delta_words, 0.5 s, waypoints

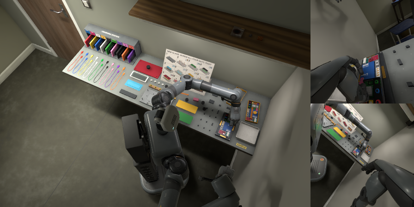R 235 1124 159, 1 97 -24, 50 21 84, 96, tips 17 -13 122, 29 106 123, 6 107 125, -18 107 121. L 437 1461 611, 0 99 -14, 2 14 99, 13, tips 17 -26 107, 26 -67 109, 6 -44 75, -13 -40 66. Base. Camera 2304, -7 88 47, 100 8 0

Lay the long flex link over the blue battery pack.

R right 0t500500500i500500500r500500500 L left 73 up 15 away 66 tipaway 3 cw 25 tipleft 2 close 8t500495500i500506499m500500500r500500500 B500500500
